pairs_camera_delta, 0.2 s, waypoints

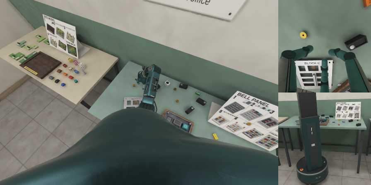R 35 -60 856, 0 47 88, 87 44 -23, 42, tips 0 -45 153, 18 11 152, -18 11 152. Base. Head -7 62. Camera 1664, 0 -47 -88

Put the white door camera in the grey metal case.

position x=+0 y=+0 z=+0 rotation rx=-0.1 ry=+0.1 rz=-0.1 grip=+1 thumb thumb_x=+0 thumb_y=+0 thumb_z=+0 index index_x=+0 index_y=+0 index_z=+0 middle middle_x=+0 middle_y=+0 middle_z=+0 | base forward=+0 left=+0 turn_left=+0.0
